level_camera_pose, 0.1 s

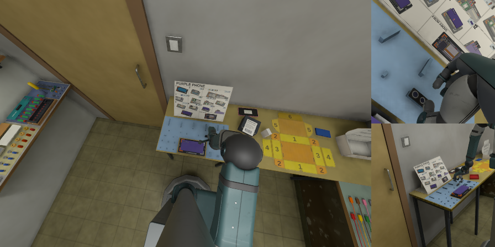R 175 879 294, 1 100 0, 17 0 98, 14, tips 17 27 107, 17 67 108, 6 44 75. Base. Head 100 66. Camera 908, 0 91 41, 100 0 0
R544720323501600500517500598014t500500500i500500500m500500500 B500500500 E500500

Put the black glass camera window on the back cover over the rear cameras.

R544720324501600500518500598014 E499500
